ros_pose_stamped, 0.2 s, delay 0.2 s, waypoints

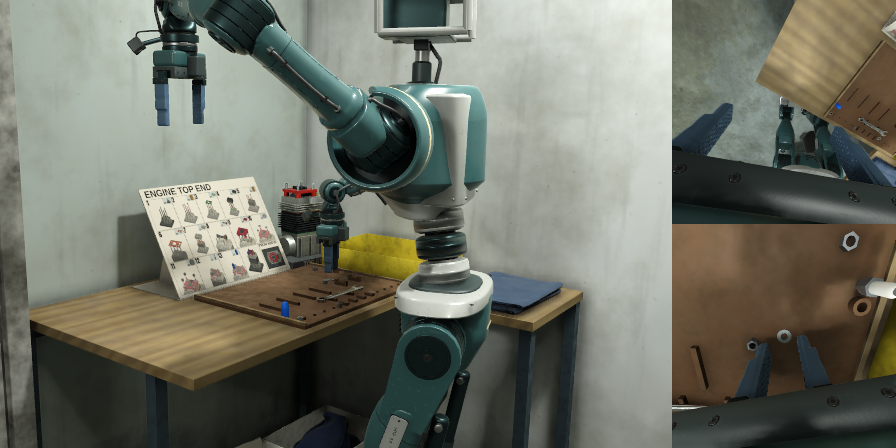R 353 -386 868, 0 0 -100, -4 -100 0, 30. L 430 231 1283, 0 0 -100, 0 -100 0, 110. Base. Camera -300 1401 1330, 33 -93 -18, -94 -34 2
right_pose: {position: {x: 0.3528, y: -0.3858, z: 0.8682}, orientation: {x: 1.000, y: -0.018, z: -0.001, w: 0.000}}
right_gripper: {position: 0.0303}
left_pose: {position: {x: 0.4296, y: 0.2307, z: 1.2828}, orientation: {x: 1.000, y: 0.001, z: 0.000, w: 0.000}}
left_gripper: {position: 0.1100}
base: {forward: 0.0000, left: 0.0000, turn_left: 0.000}

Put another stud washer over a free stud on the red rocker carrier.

right_pose: {position: {x: 0.3546, y: -0.3869, z: 0.8551}, orientation: {x: 1.000, y: -0.026, z: 0.001, w: 0.001}}
right_gripper: {position: 0.0273}
base: {forward: 0.0000, left: 0.0001, turn_left: 0.000}
